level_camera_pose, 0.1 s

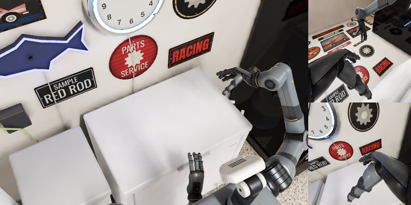R 301 967 840, -78 62 -10, 0 16 99, 96, tips 17 -13 122, 29 106 124, 6 107 125, -18 107 121. L 191 1265 598, -10 37 92, -12 92 -38, 96, tips 17 13 122, 29 -106 123, 6 -107 125, -18 -107 121. Camera 1599, 0 80 61, 100 0 0
R575742460422562490500516599096t500500500i500500500m500500500r500500500 L548816399490537592488592462096t500500500i500500500m500500500r500500500

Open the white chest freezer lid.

R575747460 L548821399
